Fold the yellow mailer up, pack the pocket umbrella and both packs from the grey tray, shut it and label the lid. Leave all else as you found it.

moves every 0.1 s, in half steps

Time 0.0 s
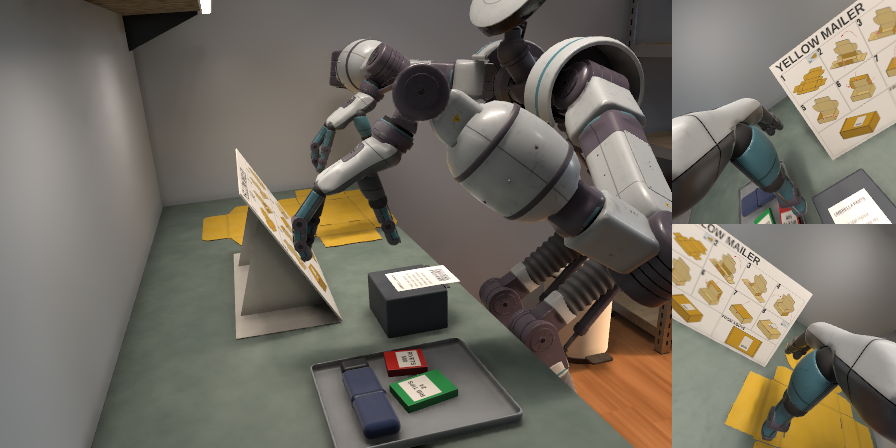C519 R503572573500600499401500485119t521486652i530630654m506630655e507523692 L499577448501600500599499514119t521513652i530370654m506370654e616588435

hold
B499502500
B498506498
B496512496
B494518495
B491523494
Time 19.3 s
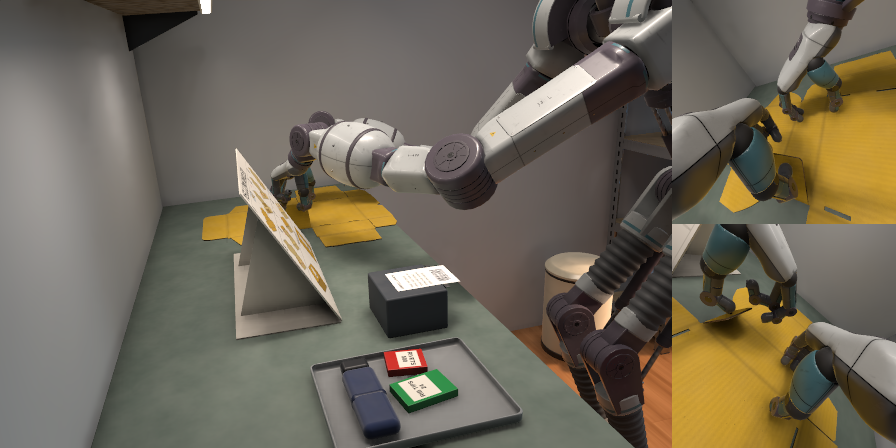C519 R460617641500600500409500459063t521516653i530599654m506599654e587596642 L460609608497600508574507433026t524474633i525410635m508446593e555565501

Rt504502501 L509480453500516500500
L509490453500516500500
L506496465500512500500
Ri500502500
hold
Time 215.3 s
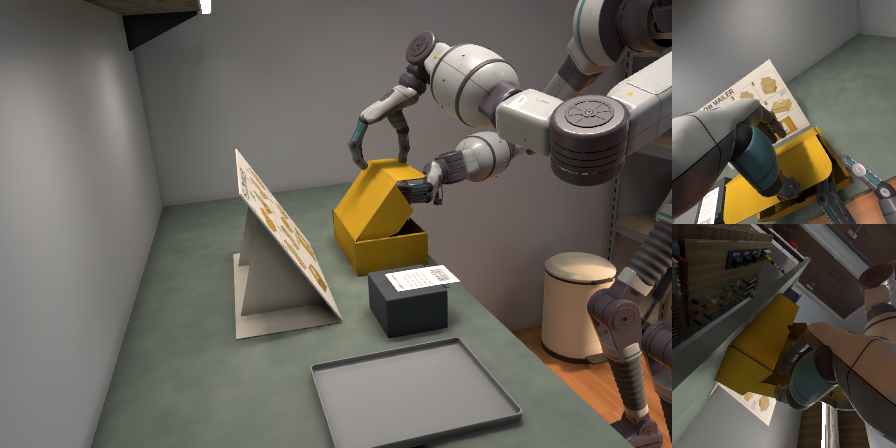C519 R528594579402497480520500402023t521537653i530580654m506580654e658584693 L522568560500600500598500520079t521492653i530392655m506392655e599546466

R517486561500500497500t500489500i500510500m500510500
R495488565501500492500t500489500i500511500m500511500
R477484561502502483500t500492500
R466482554504502472500
R459482539505502471500 Lt500499499
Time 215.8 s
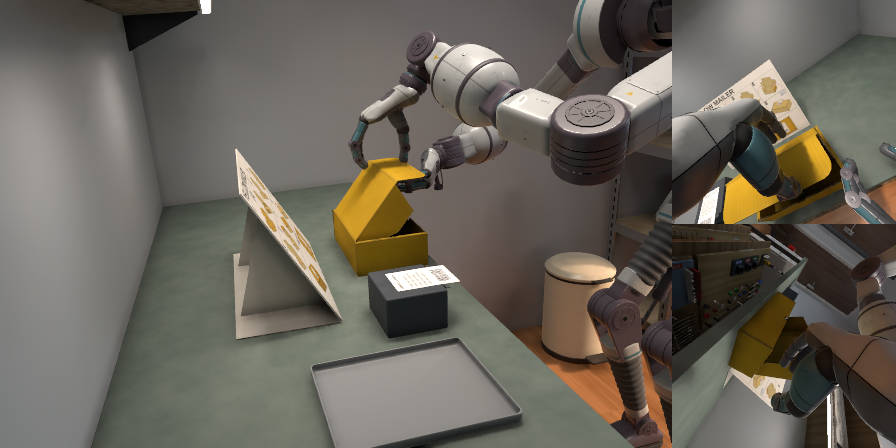C519 R528591593402505480520500402050t521523653i530593654m506593654e656567706 L522568560500600500598500520080t521493654i530392655m506392655e599546466

R458488525505502474500
R460496513504502476500
R463494511504502479500
R472496509502502483500
R479498506500502487500
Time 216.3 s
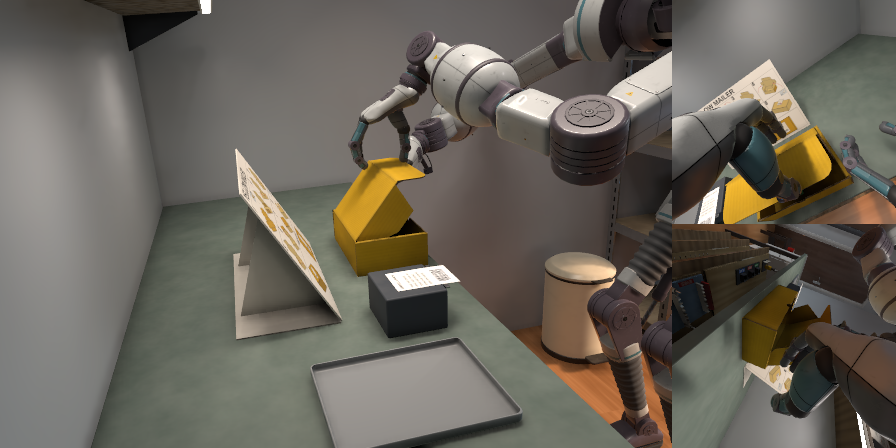C519 R518590598405527482518499402051t521522653i530594654m506594654e638543714 L522568560500600500598500520080t521493653i530392655m506392655e599546466

R484500502501500489500
R483498501503500490500 Lt500498501
R481498502503500490500 Lt500498501
R482500499500500490500
R483498501500500490500 Lt500498500
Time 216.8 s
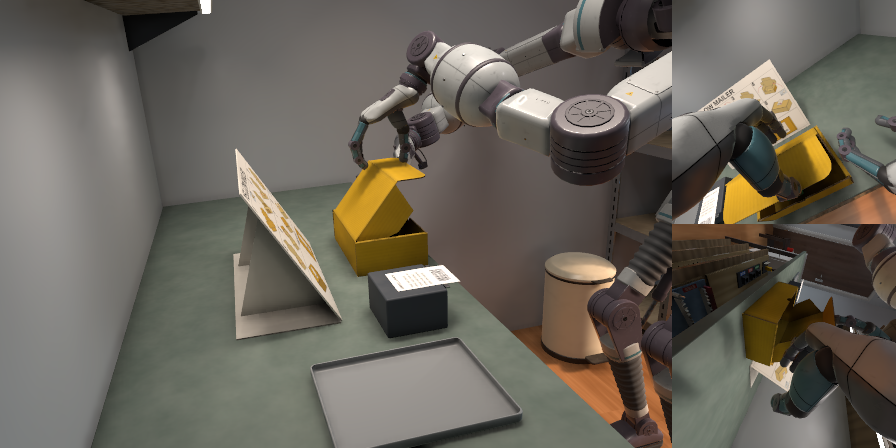C519 R513590598408535483518498402051t521522653i530594654m506594654e629533714 L522568560500600500598500520080t521493653i530392655m506392655e599546466

R483498501501500489500 Lt500497500
R483498501503500490500
R482498499503500490500
R484500499501500492500
R484500499501500492500
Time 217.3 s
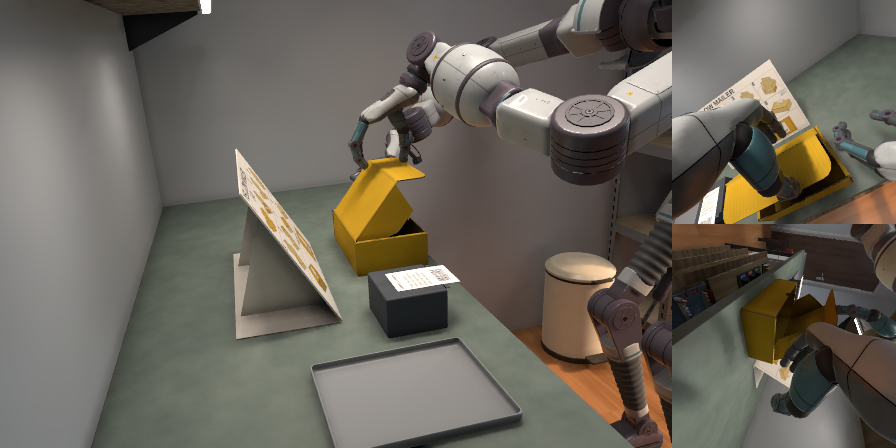C519 R509590597411543483517498402051t521522653i530594654m506594654e621523712 L522568560500600500598500520079t521492653i530392655m506392655e599546466

R486502498501500492500
R483498498501502492500
R485502497500502490500
R485500497500500490500
R483500498503500490500
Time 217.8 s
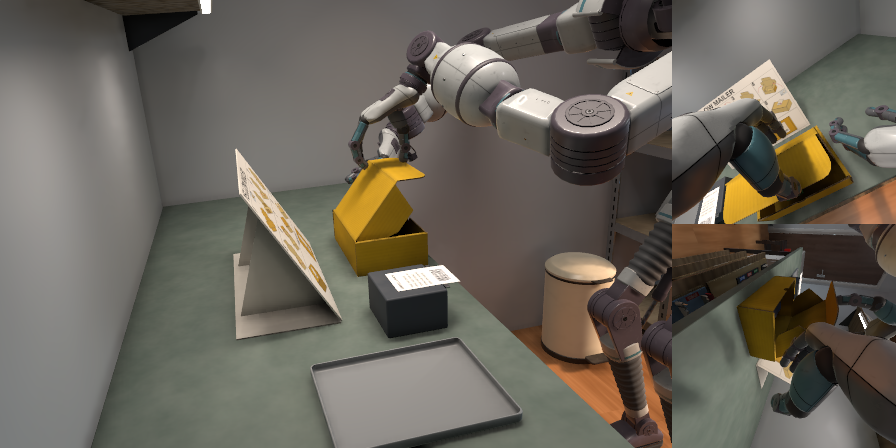C519 R506590597414549484517497401051t521522653i530594654m506594654e615516710 L522568560500600500598500520079t521492653i530392655m506392655e599546466

R482500496503500490500
R478500494501502489500
R477502493502502486500
R475500494502500486500
R477500493503500488500
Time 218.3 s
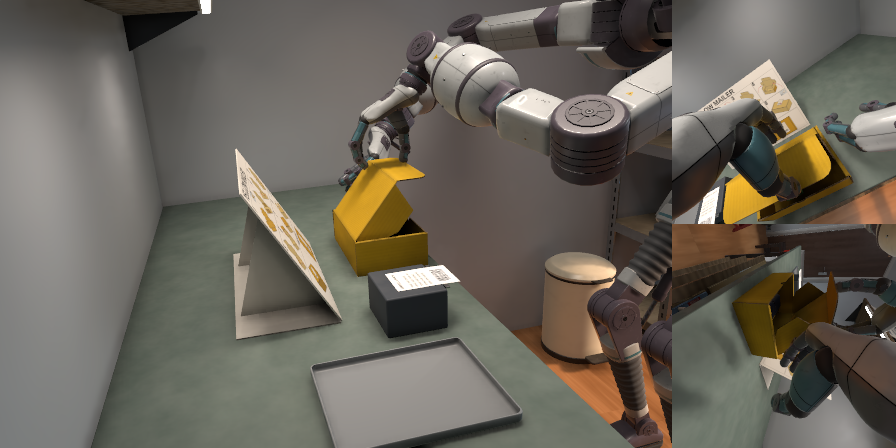C519 R501591596419557485516498401051t521522653i530594654m506594654e605505704 L522568560500600500598500520079t521492653i530392655m506392655e599546466

R476500496503502488500
R470500491502502483500
R458500485503502475500e429416431 Lt501498500
R446500479505502471500e415402407 Le498494497
R436502473506502465500e408406384
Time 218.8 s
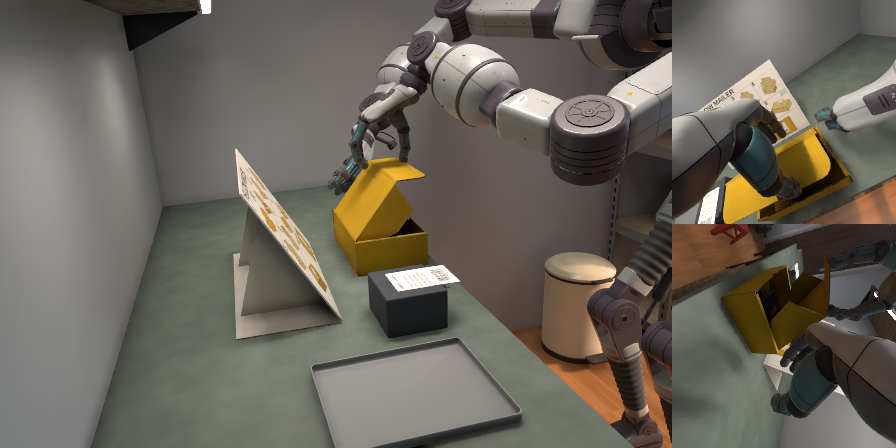C519 R493592593430570488515497401051t521522653i530594654m506594654e591488691 L522568560500600500598500520079t521492653i530392655m506392655e599546466

R433500466506502462500e413426378
R438504457508502461500e421452379
R446512450509504460500e428478381
R456510440507504459500e434492382
R470512435507504459500e441510391 Lt500499500
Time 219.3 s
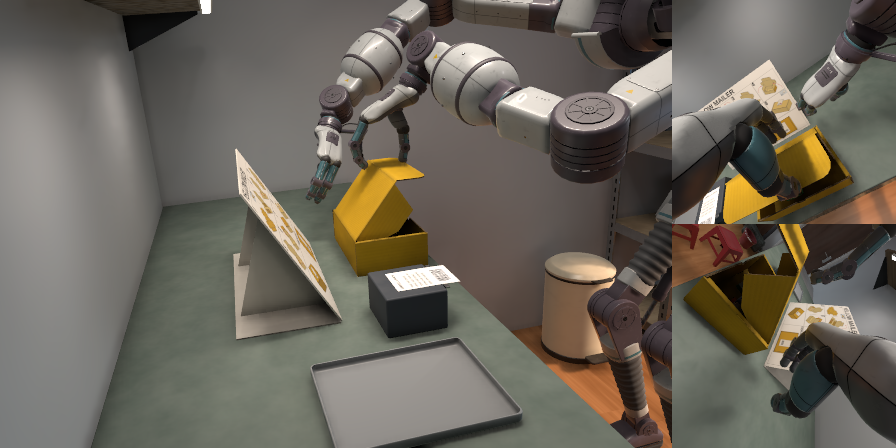C519 R479594583457590493513498401051t521522653i530594654m506594654e572478662 L522568560500600500598500520079t522491653i530392655m506392655e599545465

R486514430506502462500e452518403
R496512430506502462500e460528412 Le500502500
R507518431505502461500e467540422
R508514433506504462500e469548428
R511518433506504462500e472560428
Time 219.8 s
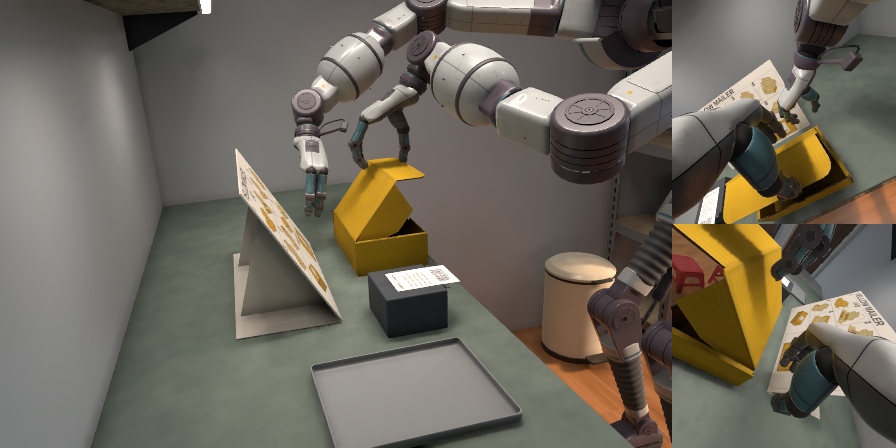C519 R480598566490599499511500401051t521522653i530594654m506594654e562486640 L522568560500600500598500520079t522491653i530392655m506392655e599546465

R515524435505502464500e476570430 Lt500499500
R516530442504502472500e484568447
R519538450502502483500e491560469
R512526470e497536490 Lt499500500
R505508491
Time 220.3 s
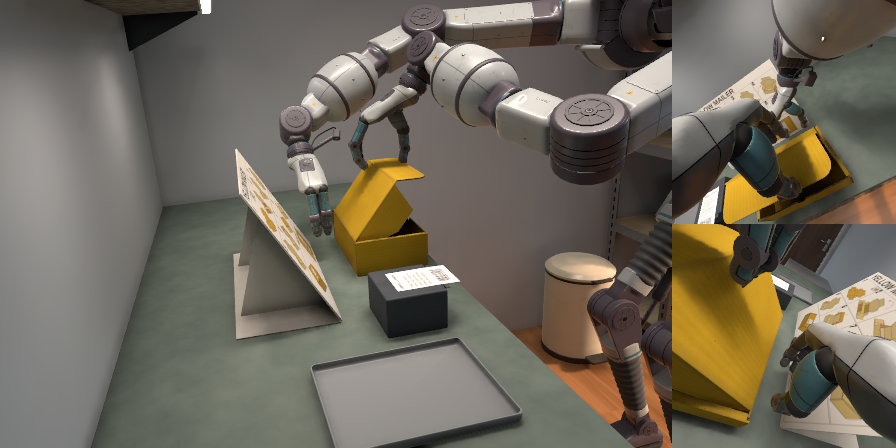C519 R485605552511599502509501400051t521522653i530594654m506594654e558501628 L522568560500600500598500520079t522492653i530392655m506392655e599546465

hold
hold
hold
R513502500e502504519
R527502502e506500534 L500502500
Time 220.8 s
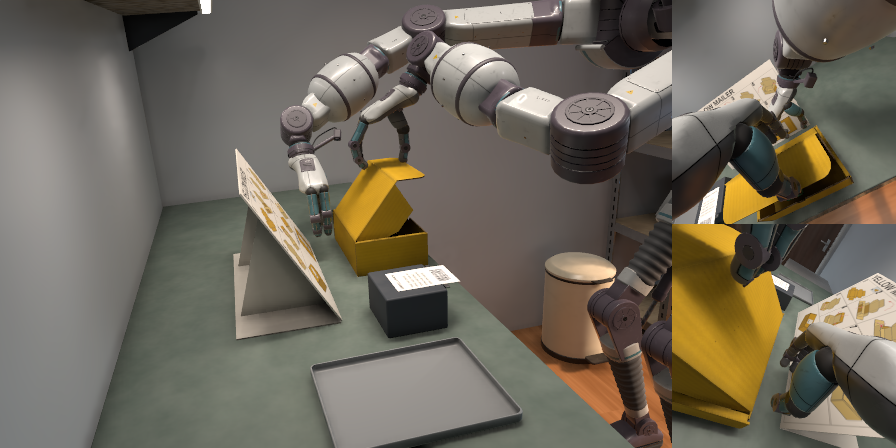C519 R486605553510599502509501400051t521522653i530594654m506594654e559501630 L522568560500600500598500520079t521492653i530392655m506392655e599545465

R535500506500500500500e506498541 L503512498
R531496504e508496537 L509526495
R520500502 L519546495
L523556500500500503500
R502502499 L522560503497500512500
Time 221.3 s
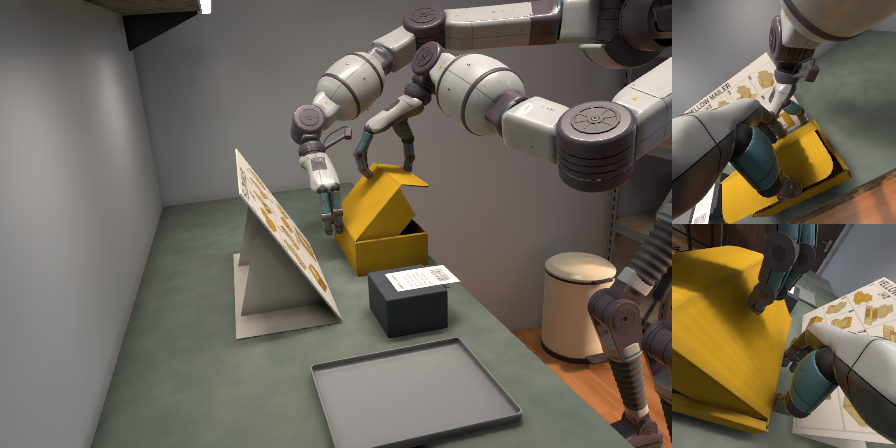C519 R492605554510600502509501400051t521522653i530594654m506594654e560500637 L525576559500600500598500520080t522492653i530392655m506392655e602550464

Ri500500501 L515552503494500525500t499499500
Rt501499501 L506540501493502531500
L494534499494502528500t499498500e515516483
L482528496496500518500e507508489
L472526494t499497500
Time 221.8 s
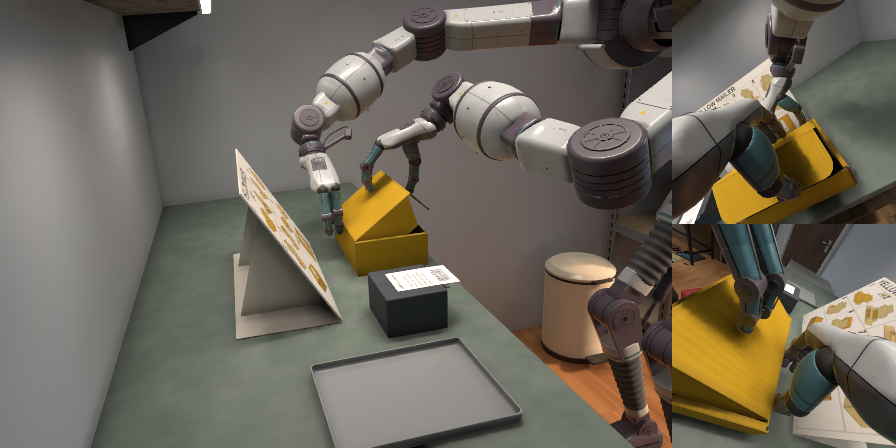C519 R492605553510599502509501400052t520521654i529594655m506594654e560500637 L525585560480598496596520519081t521494653i530392655m506392655e606556461

Rt502500500i501501500 L465526491501500492500
L464524493504500479500t499496500
L469518493505500481500
L478512494503500490500t499495500
Ri500500499 L489508496
